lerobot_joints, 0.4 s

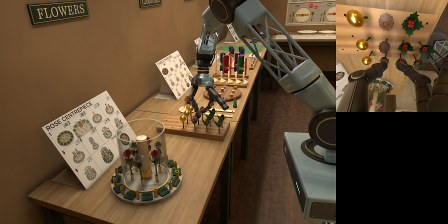R joints 17 40 -43 101 41 70 111, 519 -416 147, 4 30 -95, -99 15 0, 23, tips 0 -24 176, 30 125 157, 0 22 178, -30 125 157. Torso joints 452. Camera 377 817 692, 23 -88 -41, -97 -22 -7
{"j1.pos": 17.3, "j2.pos": 39.6, "j3.pos": -43.2, "j4.pos": 100.5, "j5.pos": 40.6, "j6.pos": 69.8, "j7.pos": 110.6, "grip.pos": 15, "thumb_x.pos": 0.0, "thumb_y.pos": -24.0, "thumb_z.pos": 176.2, "index_x.pos": 30.3, "index_y.pos": 124.7, "index_z.pos": 156.7, "middle_x.pos": 0.0, "middle_y.pos": 21.8, "middle_z.pos": 178.0, "ring_x.pos": -30.3, "ring_y.pos": 124.8, "ring_z.pos": 156.6, "t1.pos": 452.0}

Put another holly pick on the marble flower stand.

{"j1.pos": 26.1, "j2.pos": 42.4, "j3.pos": -45.1, "j4.pos": 96.7, "j5.pos": 43.3, "j6.pos": 72.3, "j7.pos": 112.7, "grip.pos": 15, "thumb_x.pos": 0.0, "thumb_y.pos": -24.4, "thumb_z.pos": 175.4, "index_x.pos": 30.3, "index_y.pos": 124.8, "index_z.pos": 156.7, "middle_x.pos": 0.0, "middle_y.pos": 22.3, "middle_z.pos": 178.0, "ring_x.pos": -30.3, "ring_y.pos": 124.9, "ring_z.pos": 156.6, "t1.pos": 451.9}
